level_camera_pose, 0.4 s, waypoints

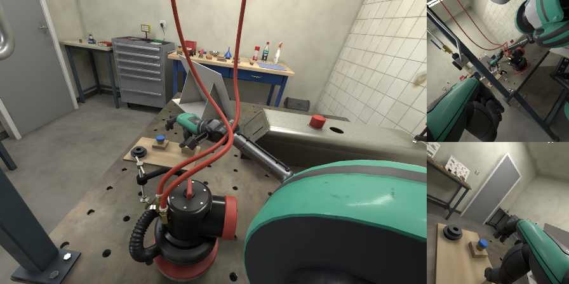R -93 353 554, -42 83 37, -62 -56 55, 60, tips 15 9 124, 24 84 126, 7 84 125, -10 40 66, -21 39 59. L -417 225 -150, 23 91 35, -51 42 -75, 0, tips 21 -44 80, 17 -47 124, 6 -44 74, -10 -40 66, -22 -38 60. Base. Head -50 28. Camera 443, 6 55 83, 99 -11 0
R477588388458583537438444555060t500500500i500500500m500500500r500500500l500500500 L396556212523591535449542425000t500500500i500500500m500500500r500500500l500500500 B500500500 E500500

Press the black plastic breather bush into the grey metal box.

R446591383489599507420487558060i500501500 Li500499501m500501499
